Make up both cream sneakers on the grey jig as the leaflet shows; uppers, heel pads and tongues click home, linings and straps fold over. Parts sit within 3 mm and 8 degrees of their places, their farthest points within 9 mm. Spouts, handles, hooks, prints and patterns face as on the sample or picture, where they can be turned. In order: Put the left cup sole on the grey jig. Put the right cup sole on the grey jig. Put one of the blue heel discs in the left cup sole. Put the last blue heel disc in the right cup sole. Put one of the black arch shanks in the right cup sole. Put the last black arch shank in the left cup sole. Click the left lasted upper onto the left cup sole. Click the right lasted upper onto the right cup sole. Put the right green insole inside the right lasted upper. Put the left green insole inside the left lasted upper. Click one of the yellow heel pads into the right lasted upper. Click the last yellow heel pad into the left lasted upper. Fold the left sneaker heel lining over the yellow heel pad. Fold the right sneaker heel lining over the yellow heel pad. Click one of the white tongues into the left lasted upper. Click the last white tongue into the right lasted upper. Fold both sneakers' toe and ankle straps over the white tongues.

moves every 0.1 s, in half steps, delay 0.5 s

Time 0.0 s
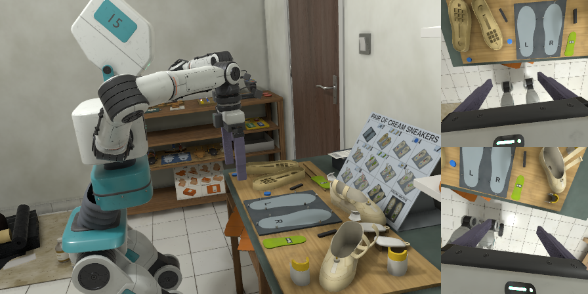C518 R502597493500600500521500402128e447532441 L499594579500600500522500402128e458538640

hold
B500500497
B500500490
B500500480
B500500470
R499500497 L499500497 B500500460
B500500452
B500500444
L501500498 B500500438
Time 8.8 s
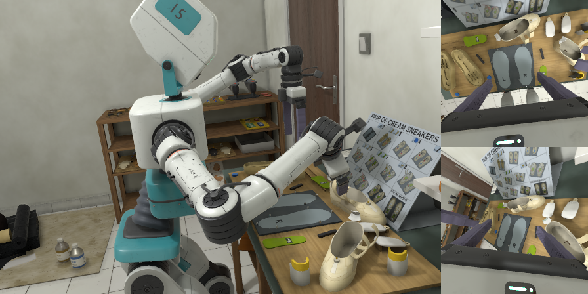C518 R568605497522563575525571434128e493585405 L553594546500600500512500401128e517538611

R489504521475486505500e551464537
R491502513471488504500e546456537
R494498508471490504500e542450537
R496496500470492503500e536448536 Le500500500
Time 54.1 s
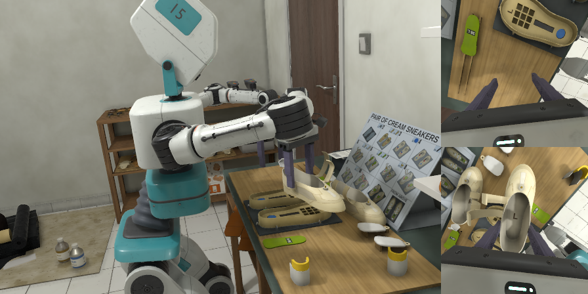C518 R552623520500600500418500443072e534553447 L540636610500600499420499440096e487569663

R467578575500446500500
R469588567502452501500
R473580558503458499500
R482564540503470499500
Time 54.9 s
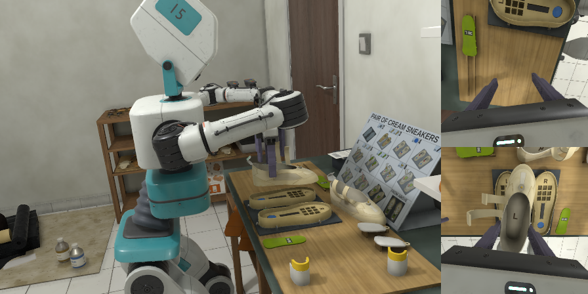C518 R533629560500600500503500400072e539556484 L541635618500600500409500458096e482569665

hold
R500498500
hold
hold
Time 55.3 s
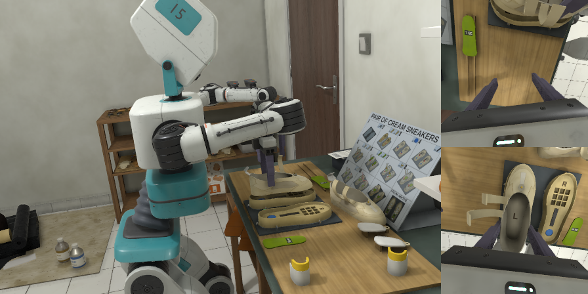C518 R531638564501600500514500401072e539561490 L541635618500600500409500458096e482569665

R500514500498498499500
R498528499
R498528499
R500522500
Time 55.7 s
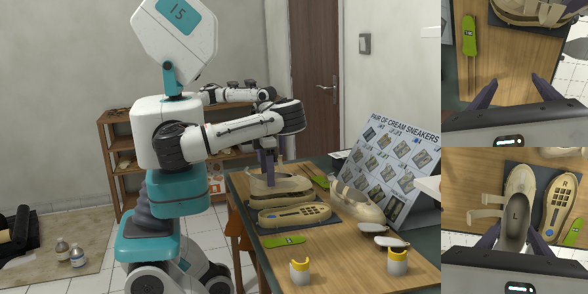C518 R531637564500600501514501401072e540562489 L541635618500600500409500458096e482569665

R500516500
R500508500500500500510
R499502497498500499507
hold
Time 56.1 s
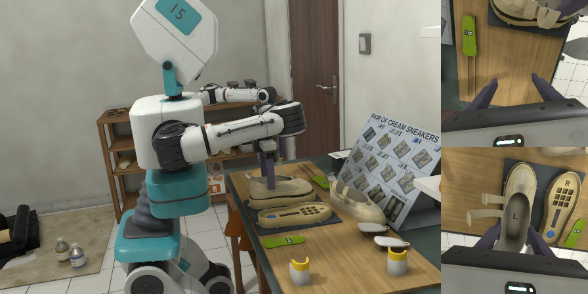C518 R530641564500600500515500401072e540563490 L541635618500600500409500458096e482569665

R500500500
hold
hold
R500498500
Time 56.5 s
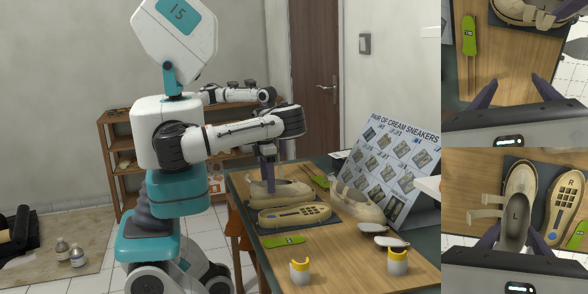C518 R531644564501600500515500401072e540565490 L541635618500600500409500458096e482569665

R502486501
R503472499500502500500
R503468499
R500472500
R502480501
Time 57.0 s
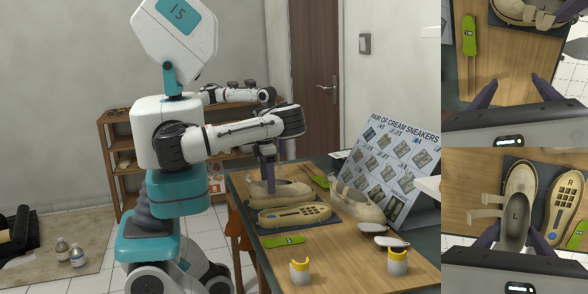C518 R530644564501600499515499401079e540565491 L541635618500600500409500458096e482569665

R504488502502500501464
R508494502
R511498501
R517502502
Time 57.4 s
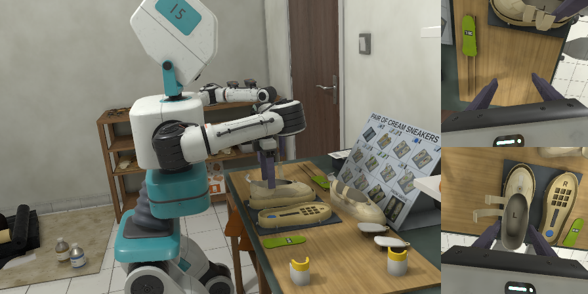C518 R531638564501600499514499401079e539562490 L541635618500600500409500458096e482569665

R523502503
R531502504
R539502506
R542504505
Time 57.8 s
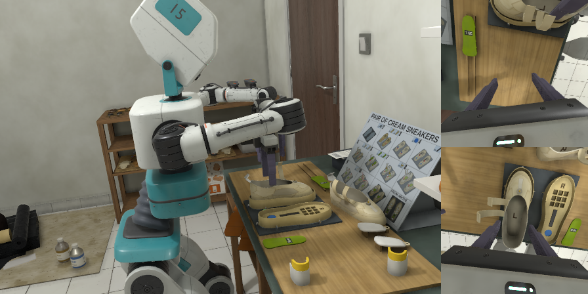C518 R532636564501600500514500401079e539561490 L541635618500600500409500458096e482569665

R538504505
R525508504500500500500
R513514502
R506516501
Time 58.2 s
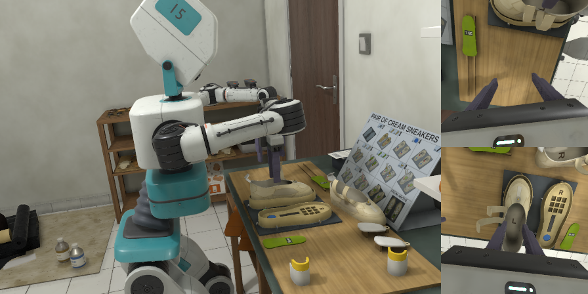C518 R538636565500600500514500401043e539562490 L541635618500600500409500458096e482569665

R502516501
R500518500
R500524500
R500530500
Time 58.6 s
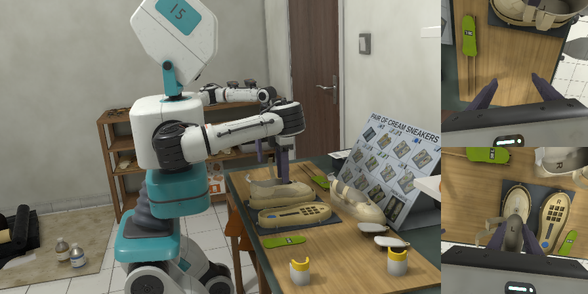C518 R545638566500600500514500401043e539563491 L541635618500600500409500458096e482569665

R500534500
R500538500
R500540500
R500542500
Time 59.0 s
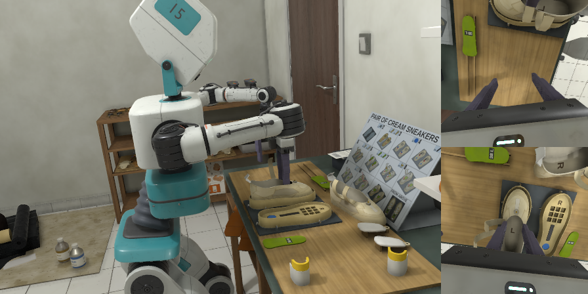C518 R545639566500600500514500401043e539565492 L540634618500600500409500458096e482569665

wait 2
R500516500 L520492479498502499500
R501488498 L538482454495502497500
R502454487 L555470434493500496500e557484466
R504430470 L564460420491500496500e567478455
